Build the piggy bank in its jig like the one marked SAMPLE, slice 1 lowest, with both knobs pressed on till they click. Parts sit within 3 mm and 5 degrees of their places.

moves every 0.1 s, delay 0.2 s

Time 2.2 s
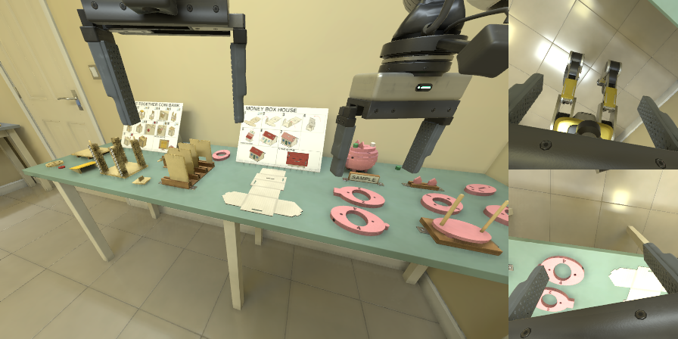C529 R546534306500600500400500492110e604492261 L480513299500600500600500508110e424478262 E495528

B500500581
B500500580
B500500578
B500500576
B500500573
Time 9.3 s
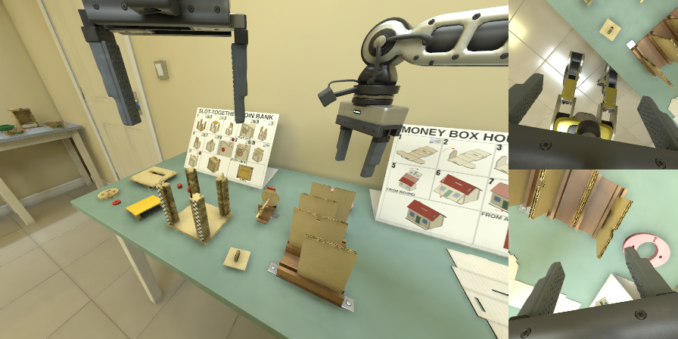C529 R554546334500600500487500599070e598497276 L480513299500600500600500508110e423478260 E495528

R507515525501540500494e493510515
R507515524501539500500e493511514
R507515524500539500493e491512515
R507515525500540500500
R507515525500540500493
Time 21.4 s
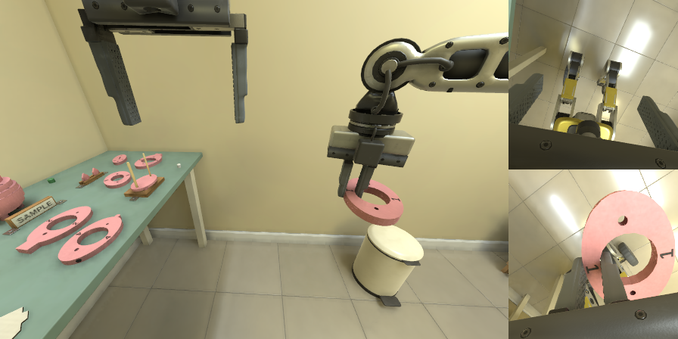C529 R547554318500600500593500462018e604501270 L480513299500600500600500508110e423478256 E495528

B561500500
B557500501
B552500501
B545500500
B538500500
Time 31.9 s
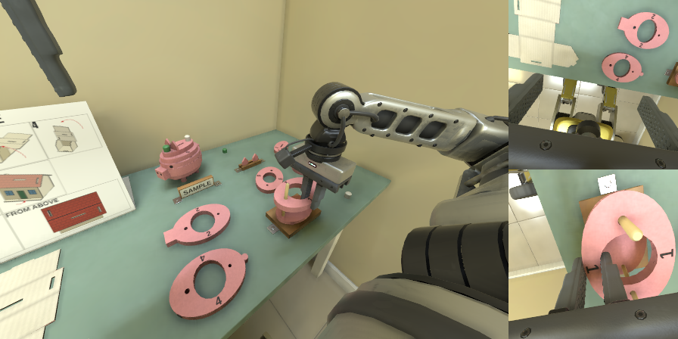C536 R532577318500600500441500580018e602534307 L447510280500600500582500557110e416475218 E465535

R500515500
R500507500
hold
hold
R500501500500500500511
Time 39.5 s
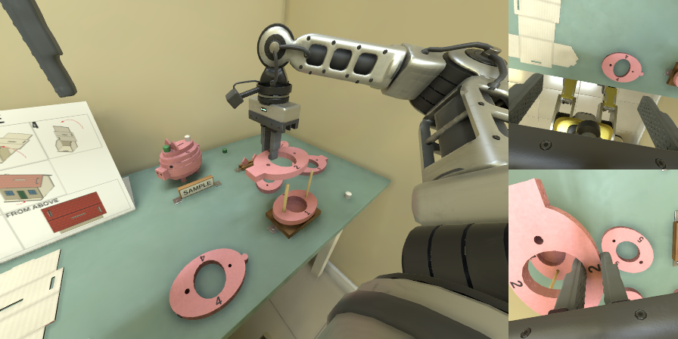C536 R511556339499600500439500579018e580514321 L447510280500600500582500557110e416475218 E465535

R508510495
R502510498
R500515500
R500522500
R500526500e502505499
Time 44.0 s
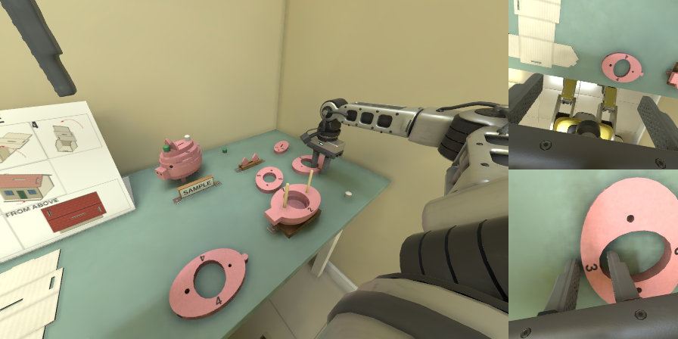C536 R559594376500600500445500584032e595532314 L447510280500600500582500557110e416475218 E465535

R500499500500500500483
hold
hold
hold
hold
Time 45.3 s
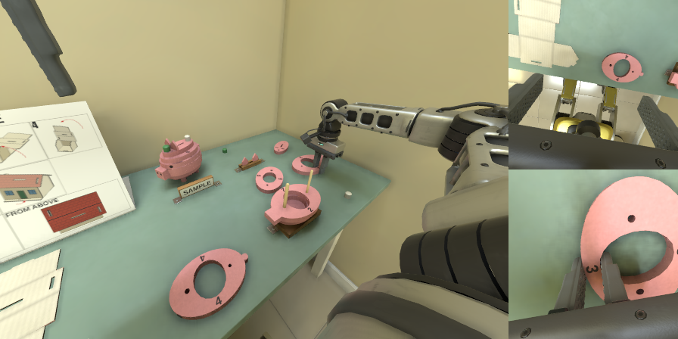C536 R559593376500600500446500584018e595532314 L447510280500600500582500557110e416475218 E465535

R489479489500530500500
R487480486500537500500
R485480485500539500500
R485481485500540500500
R485481485500540500500
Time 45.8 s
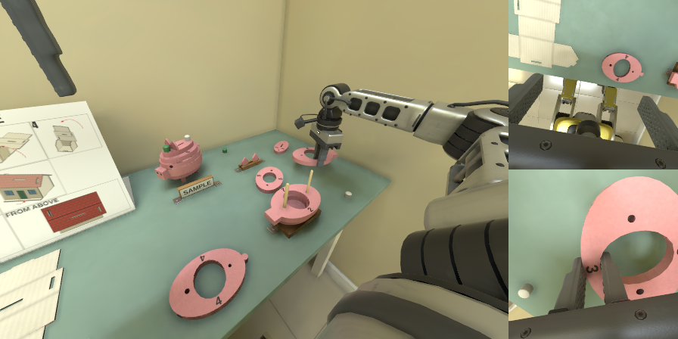C536 R554581371500600501492499600018e597531313 L447510280500600500582500557110e416475218 E465535

R486481485500540501500e498492500
R485481485500540501500e499491500
R485481485500541500500e498496502
R486482485499541500500e497495502
R486482486499540500500
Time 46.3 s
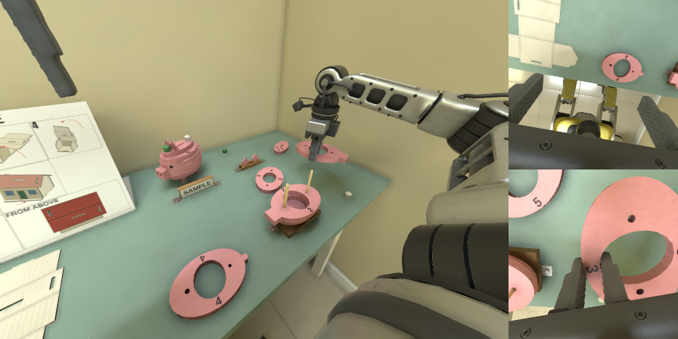C536 R546571362500600501564499577018e597529312 L447510280500600500582500557110e416475218 E465535

R486480485500540500500
R486481485500540500500
R485481485500540501500
R485481485500540501500
R486481485500541500500
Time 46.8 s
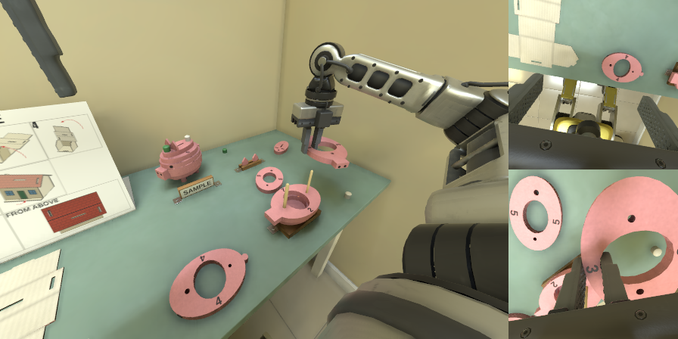C536 R538560354500600500599500511018e595526314 L447510280500600500582500557110e416475218 E465535

R486482485499541500500
R485484485499540500500e493485502
R486493486500538500500
R488503488500534500500
R493515493500522500500
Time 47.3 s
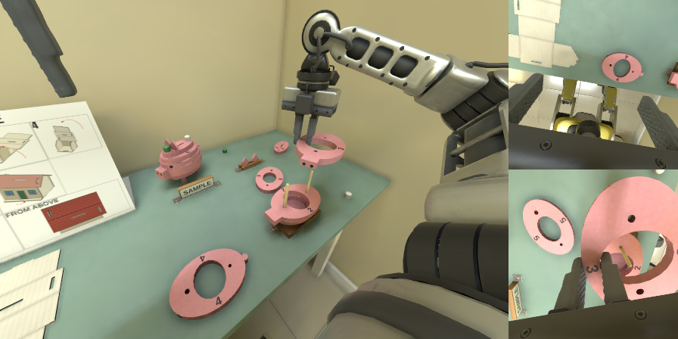C536 R530551346500600500579500439018e591520316 L447510280500600500582500557110e416475218 E465535

R497520497500509500500
R500514499
hold
R500500500
hold
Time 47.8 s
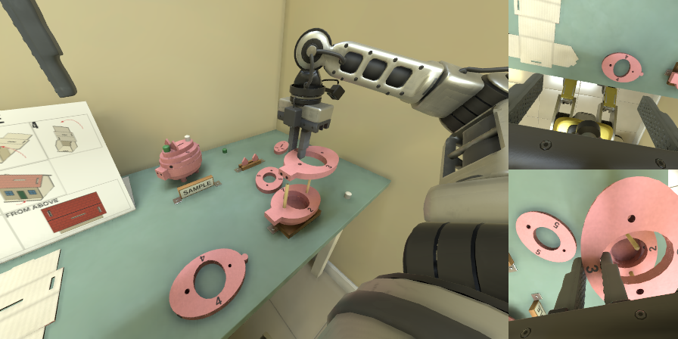C536 R527557343500600500560500420018e591521316 L447510280500600500582500557110e416475218 E465535

R499500499
R495500495
R491501490
R487501484499501500500
R484502481
R488505486
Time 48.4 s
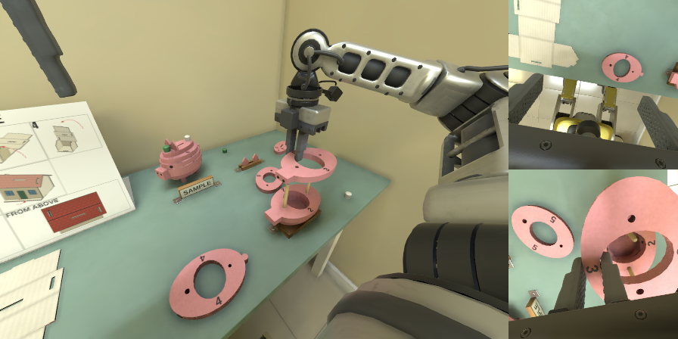C536 R524558340500600500560500420018e590520316 L447510280500600500582500557110e416475218 E465535

R493508492500500501500
R497508497
R499508499
R500507500
R500507500
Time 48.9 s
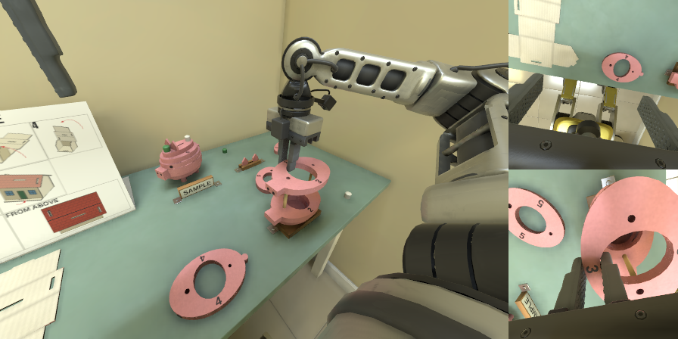C536 R520561334500600500559500420018e588519317 L447510280500600500582500557110e416475218 E465535

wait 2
R500500500
hold
R500502500
R500511500
R500521500
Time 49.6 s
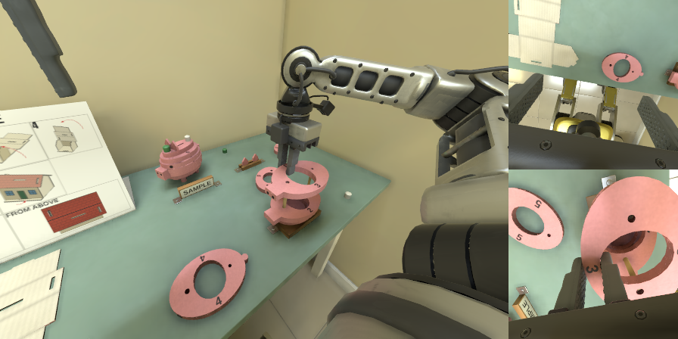C536 R520563334500600500559500420018e589520318 L447510280500600500582500557110e416475218 E465535

R500527500e501505500
R500529500e501505500
R500523500
R500516500
R500507500
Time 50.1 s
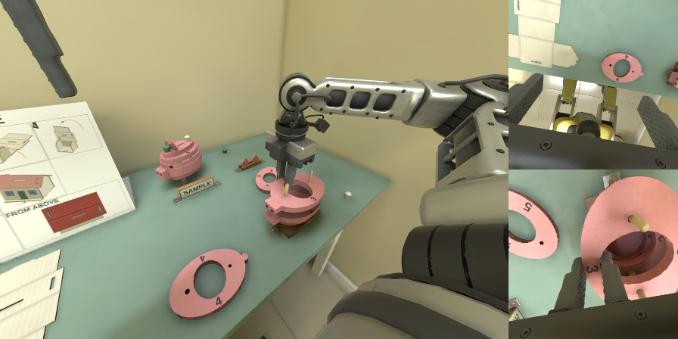C536 R520575334500600500559500420018e590523318 L447510280500600500582500557110e416475218 E465535

hold
R500500500
hold
R500500500500500500511
hold
hold
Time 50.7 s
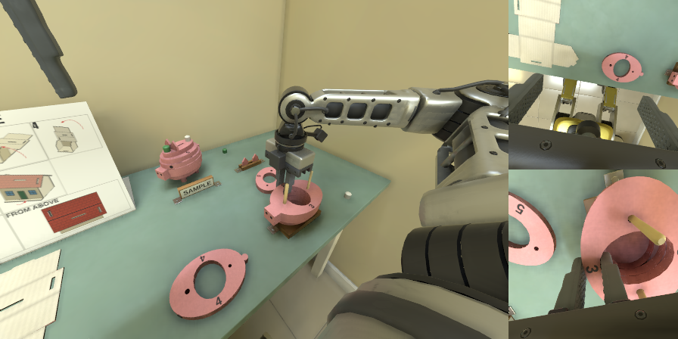C536 R520579334500600500559500420018e590524318 L447510280500600500582500557110e416475218 E465535

hold
R500499500 L499501499
R500490500 L493506494
R500478500 L485513487
R498467499500498500500 L476521479
R496462497500493499500 L469527473e472514469
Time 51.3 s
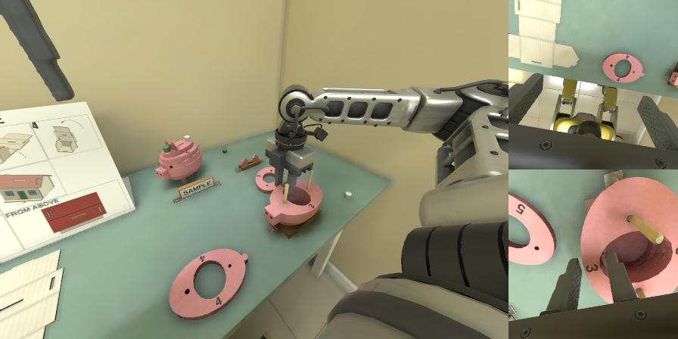C536 R520577334500600500559500420029e590524317 L445511279500600500582500557110e415475216 E465535

R490466492500482499500 L465529470e471518465
R484474486500470500500 L465530469e472522465
R481486483500464500500 L465530470e474525466
R480497482500462500500 L467528472e478526468
R480504483500461500500 L474523478e484522475
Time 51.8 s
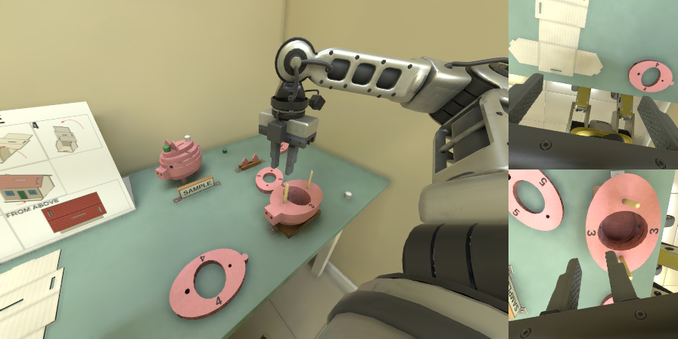C536 R515559331500600500579500438029e585517319 L429526265500600500582500557110e400484200 E465535

R480507483500461500500 L483516484e490516482
R479507482500461500500 L491508492
R479507482500461500500e480492507
R480508483499461500500e480493506
R480508483499461500503e479496507
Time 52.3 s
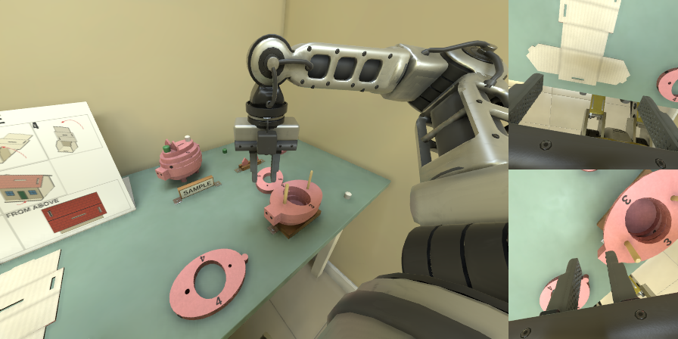C536 R504561321501600500600499508029e576512323 L416537254500600500582500557110e392495187 E465535

R479507482500461501500e477497507
R479507482500461501500
R480507482500461500500
R480508483500461500500 L500500500
R480508483500461500500
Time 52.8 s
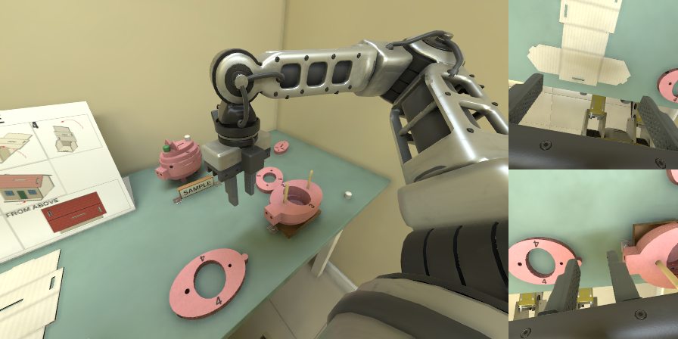C536 R492565311500600500567500575032e563509327 L416536254500600500582500557110e392495187 E465535

R479507483500462500500e473500504
R479507482500462500500e471499502
R480507482499461500500e472503502
R481509483499462500500e473506502
R482511485500466501500
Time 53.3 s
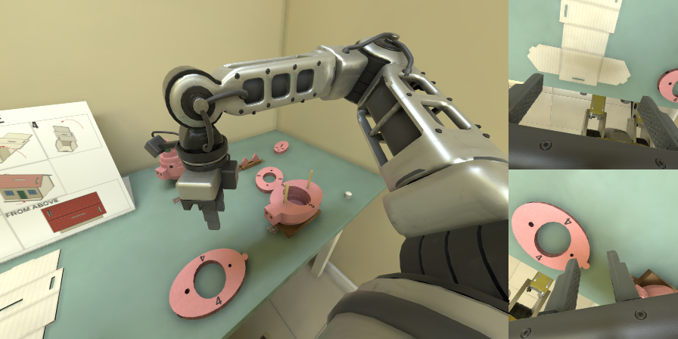C536 R481569301501600501498499600032e547509330 L416536254500600500582500557110e392495187 E465535

R487514489500477501500
R494516495500488500500
R498511498500495500500
hold
R500501500
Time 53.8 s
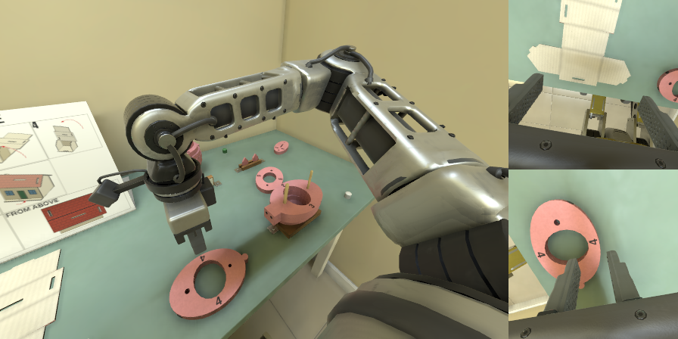C536 R473576294500600500448500585032e535514331 L416536254500600500582500557110e392495187 E465535

hold
hold
hold
R501510500
R501521500
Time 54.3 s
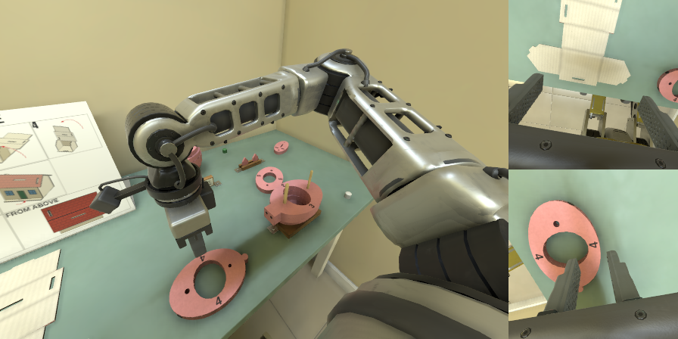C536 R473577294500600500447500585032e534514331 L416536254500600500582500557110e392495187 E465535

R500529501
R500532500
R500527500
R500519500
R500510500
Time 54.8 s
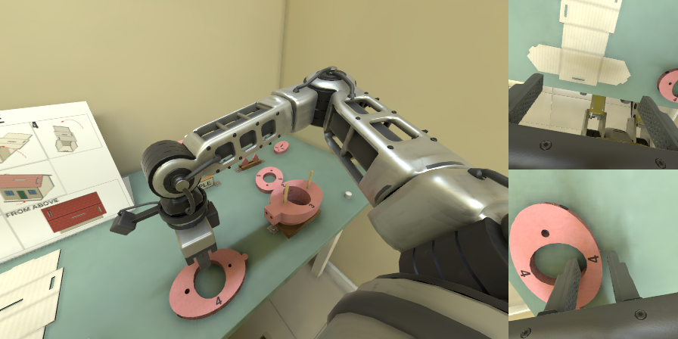C536 R473590294500600500447500585032e533520332 L416536254500600500582500557110e392495187 E465535

hold
hold
R500499500500500500483
hold
hold
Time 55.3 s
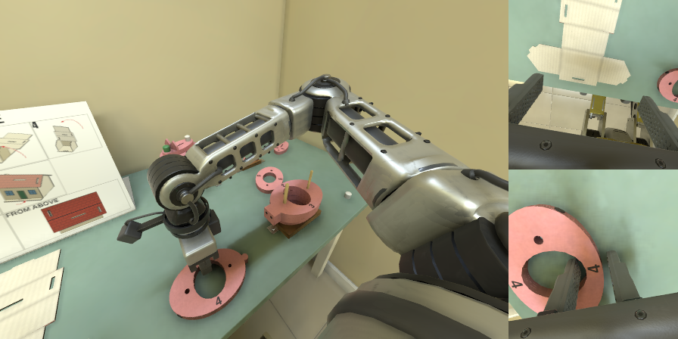C536 R473594294500600500447500585032e532523333 L416536254500600500582500557110e392495187 E465535

hold
hold
R500500500500500500495
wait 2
R500489500500500500492e502491499
R503477501e507485498
R513469504e520484499
R525465508500499500500e534485499
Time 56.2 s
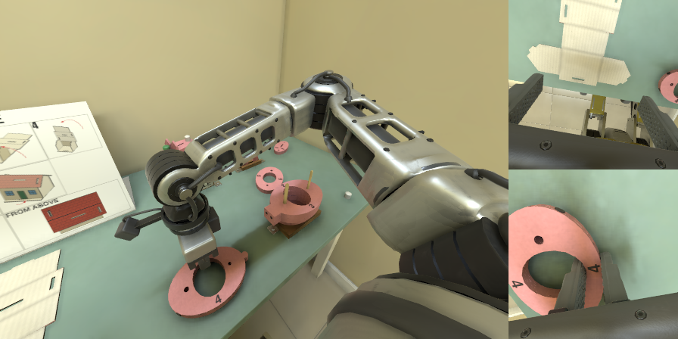C536 R473590294500600500447500585018e532522332 L416537254500600500582500557110e392495187 E465535

R536467512500498500500e547489498
R544471515500498499500e555496496
R547473516499498499500e559499491
R547474515500498499500
R547474515500497499500
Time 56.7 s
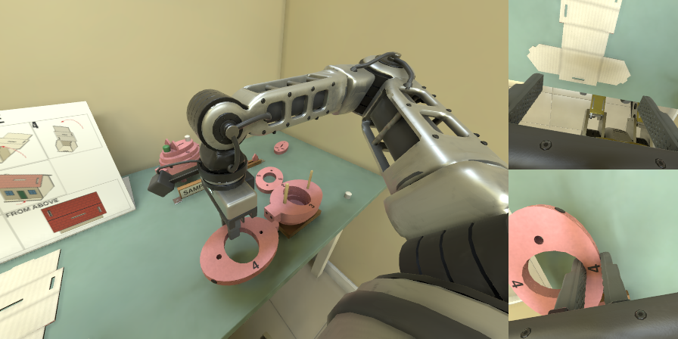C536 R491573300499600500445499584018e553515331 L416536254500600500582500557110e392495187 E465535

R547473516500497499500
R546474516500498499500
R544476514500498499500
R535481511
R524486508500499499500
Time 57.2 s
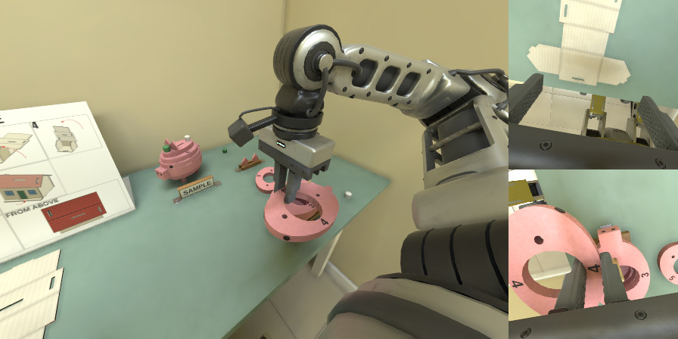C536 R517558309499600500441499581018e584520321 L416536254500600500582500557110e392495187 E465535

R512493505
R504498502
hold
hold
R497502509
R495504519
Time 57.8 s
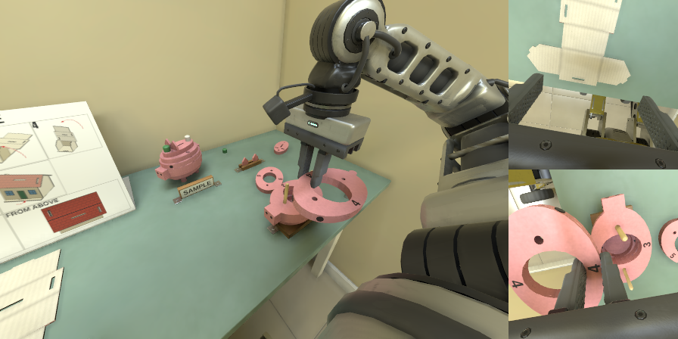C536 R526553311500600500440500580018e593525315 L416536254500600500582500557110e392495187 E465535

R493506527
R492507532
R491507534e494497505
R491507533
R494509525
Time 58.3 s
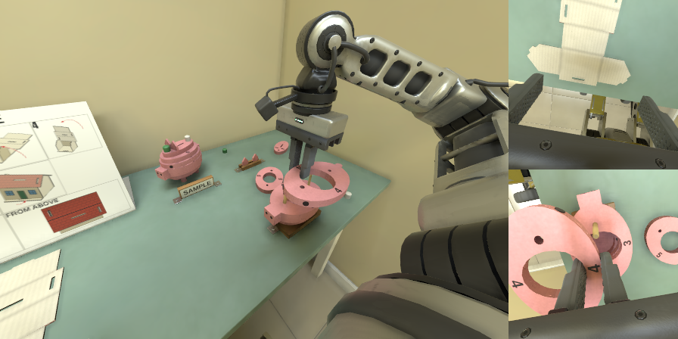C536 R523556323500600500440500580018e590525317 L416536254500600500582500557110e392495187 E465535

R496511515
R498509507
R499509501
R500514500
R500519500
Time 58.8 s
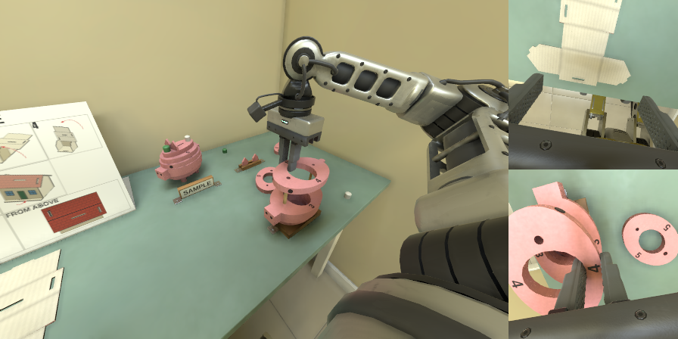C536 R520561334500600500440500580018e588525319 L416537254500600500582500557110e392495187 E465535

R500524500
R500525499
R500520500
R500513500
R500506500
